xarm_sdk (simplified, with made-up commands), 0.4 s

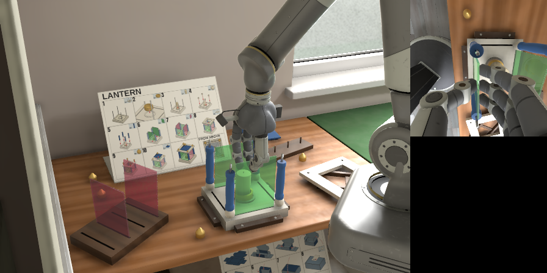R 420 -110 183, 7 -7 -100, 71 -70 10, 0, tips 0 -13 175, 30 7 177, 0 8 178, -30 10 178. Base. Camera 23 922 793, 41 -80 -44, -89 -45 -1
arm.set_servo_cartesian([419.8, -109.6, 182.5, 174.3, 0.1, 45.3])
arm.set_gripper_position(0)
arm.move_thumb(0.0, -13.2, 175.4)
arm.move_index(30.3, 6.8, 177.3)
arm.move_middle(0.0, 8.2, 178.3)
arm.move_ring(-30.3, 9.7, 177.6)
base.move(0.0, 0.0, 0.0)

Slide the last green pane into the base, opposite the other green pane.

arm.set_servo_cartesian([419.7, -109.9, 177.5, 174.3, 0.1, 44.9])
arm.move_thumb(0.0, 3.8, 167.4)
arm.move_index(30.3, -4.7, 171.7)
arm.move_middle(0.0, -2.4, 173.5)
arm.move_ring(-30.3, 1.4, 174.1)
